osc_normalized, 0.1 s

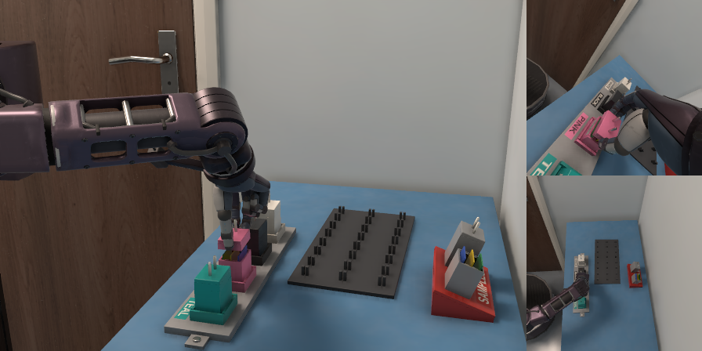R 510 -231 83, 0 0 -100, 17 99 0, 39, tips 12 14 104, 20 65 105, 5 65 105, -8 36 47, -19 35 43. Base. Camera 624 -983 400, -9 95 -29, 100 9 -2

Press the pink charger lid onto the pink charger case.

[0.000, -0.006, -0.002, 0.000, 0.000, 0.000, 0.40, 0.000, 0.000, 0.000, 0.000, 0.000, 0.000, 0.000, 0.000, 0.000, 0.000, 0.000, 0.000, 0.000, 0.000, 0.000, 0.000, 0.000, 0.000]
